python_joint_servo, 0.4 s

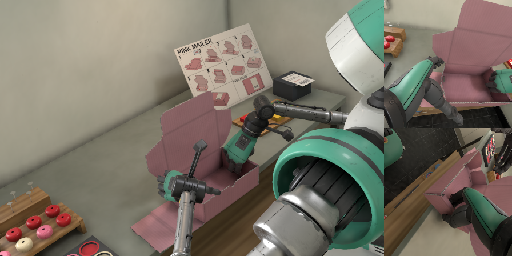R joints 37 37 -42 110 52 -78 -52, 477 -108 36, 38 -25 -89, 0 96 -27, 5, tips 15 35 124, 22 55 124, 5 53 125, -10 43 56, -22 42 51. L joints 28 67 -41 129 43 -40 87, 458 113 116, 9 -71 -70, -98 -17 4, 96, tips 15 31 112, 21 -124 112, 4 -125 113, -12 -125 109, -29 -121 89. Torso joints 282. Base. Camera -194 723 808, 62 -60 -50, -73 -68 -9
right.servo_j([0.654, 0.638, -0.732, 1.920, 0.904, -1.364, -0.912])
right.gripper.move(0.005)
right.move_thumb(0.015, 0.035, 0.124)
right.move_index(0.022, 0.055, 0.124)
right.move_middle(0.005, 0.053, 0.125)
right.move_ring(-0.010, 0.043, 0.056)
right.move_little(-0.022, 0.042, 0.051)
left.servo_j([0.486, 1.164, -0.707, 2.248, 0.756, -0.703, 1.517])
left.gripper.move(0.096)
left.move_thumb(0.015, 0.031, 0.112)
left.move_index(0.021, -0.124, 0.112)
left.move_middle(0.004, -0.125, 0.113)
left.move_ring(-0.012, -0.125, 0.109)
left.move_little(-0.029, -0.121, 0.089)
torso.move(0.282)
base.move(0.000, 0.000, 0.000)

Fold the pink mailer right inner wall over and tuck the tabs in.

right.servo_j([0.681, 0.629, -0.733, 1.869, 0.946, -1.360, -0.993])
right.gripper.move(0.001)
right.move_thumb(0.014, 0.051, 0.119)
right.move_index(0.023, 0.053, 0.123)
right.move_middle(0.006, 0.049, 0.122)
